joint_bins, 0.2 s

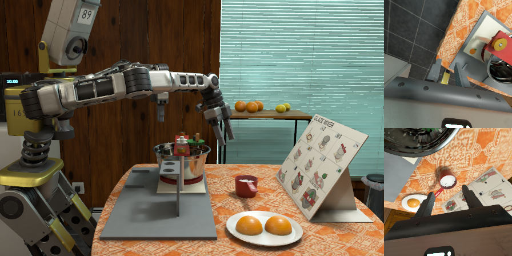R joints 103 3 -107 48 -87 77 79, 636 -59 955, 32 -9 -94, 54 83 11, 66. L joints 121 62 -110 116 -74 91 -114, 383 262 974, 0 0 -100, 25 -97 0, 32. Torso joints 346. Base. Camera 473 -1291 1227, 3 98 -19, 100 -3 1

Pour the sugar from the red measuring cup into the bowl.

120 134 104 147 107 93 125 153 128 128 128 128 128 128 128 75 128 128 128 128
